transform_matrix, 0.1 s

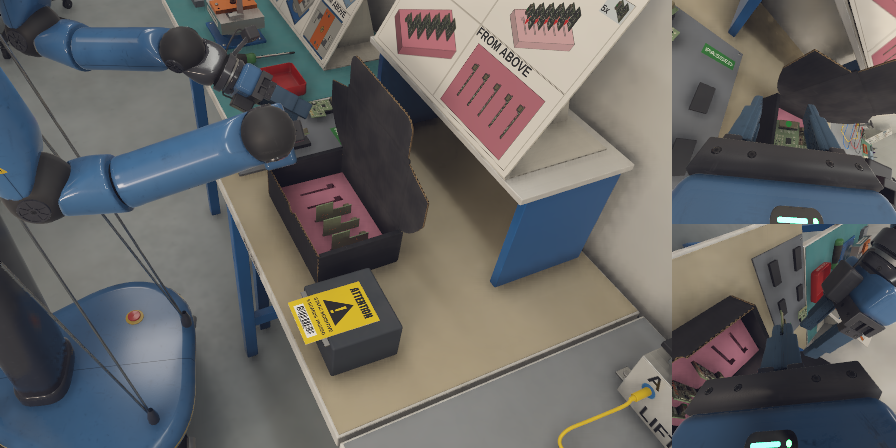R 480 -44 142, 11 75 -65, -18 66 73, 3. L 521 31 145, 85 -18 -49, 20 -75 63, 58. Base. Camera 424 -867 794, 14 68 -72, 99 -15 4
right matrix: -0.977 -0.181 0.113 0.480 -0.034 0.655 0.755 -0.044 -0.211 0.733 -0.646 0.142; gripper: 0.003
left matrix: 0.480 0.198 0.855 0.521 0.637 -0.748 -0.184 0.031 0.603 0.633 -0.485 0.145; gripper: 0.058
base: 0.000 0.000 0.000

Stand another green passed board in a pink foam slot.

right matrix: -0.972 -0.196 0.128 0.486 -0.054 0.718 0.693 -0.050 -0.228 0.667 -0.709 0.139; gripper: 0.000
left matrix: 0.507 0.199 0.839 0.535 0.556 -0.819 -0.141 0.066 0.659 0.538 -0.526 0.137
